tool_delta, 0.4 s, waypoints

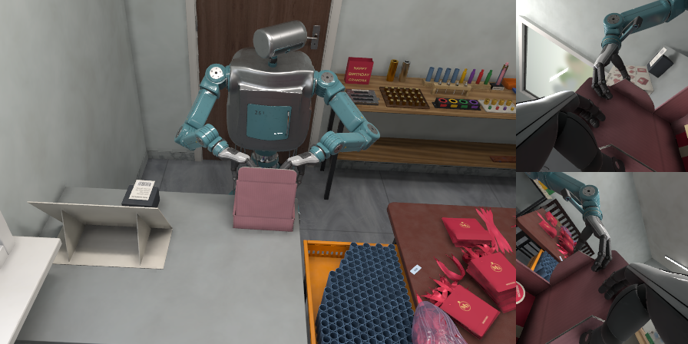R 11 1035 1180, 32 84 -43, 80 -48 -35, 66, tips 13 5 124, 21 86 125, 4 86 125. L 158 1035 1175, -35 84 -41, 82 48 30, 66, tips 14 -5 124, 21 -87 125, 3 -86 126. Base. Camera 2041, 3 64 77, 100 -5 0

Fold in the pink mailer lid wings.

R491485492498501490498t506504500i500500500m500502500 L492511494502501507498t501499500i501500500m500498499 B500500501
